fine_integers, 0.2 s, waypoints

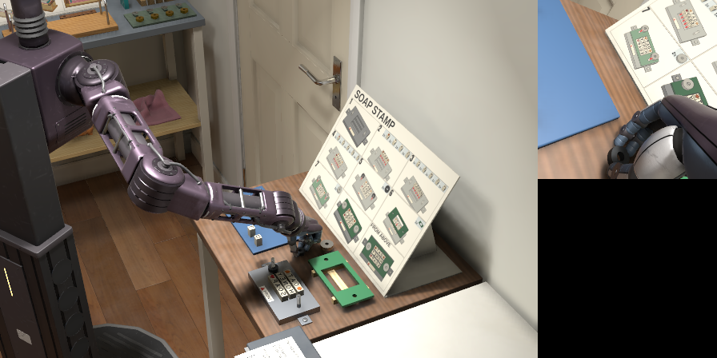R 196 -571 12, 0 0 -100, 100 -5 0, 14, tips 13 25 104, 20 52 105, 5 52 105, -8 34 53, -18 33 48. Base. Camera -953 -1270 1140, 68 46 -57, 55 -84 -3
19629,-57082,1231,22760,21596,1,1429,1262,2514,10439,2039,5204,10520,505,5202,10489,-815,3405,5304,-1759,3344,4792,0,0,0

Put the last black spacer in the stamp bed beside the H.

19613,-57066,1292,22754,21585,12,0,1335,3722,10117,1940,4698,10367,497,4710,10290,-815,3406,5110,-1769,3343,4618,-19,-10,-2
